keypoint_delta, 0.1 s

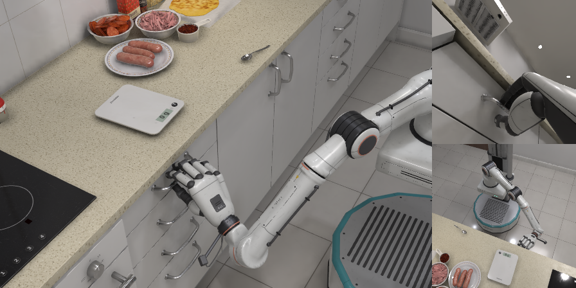R -155 1148 1163, -65 20 73, -14 -98 15, 23, tips 22 43 177, 30 85 178, 6 89 178, -18 86 173, -39 89 155. Camera 1941, -2 66 75, 100 3 0

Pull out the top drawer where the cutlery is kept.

R500500500499493501501507499t499504500i500495500m500496500r500495500l500494500
